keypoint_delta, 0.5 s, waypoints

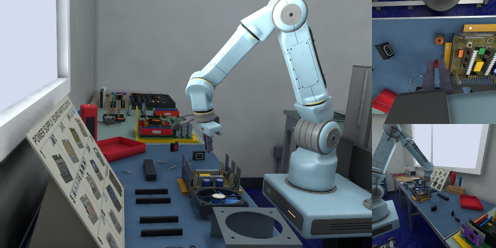R 89 317 1143, 18 98 7, 36 0 -93, 8. Base. Camera 411, 1 21 98, 100 -6 0

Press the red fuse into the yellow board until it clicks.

R543497394511500487499500498 B500500500
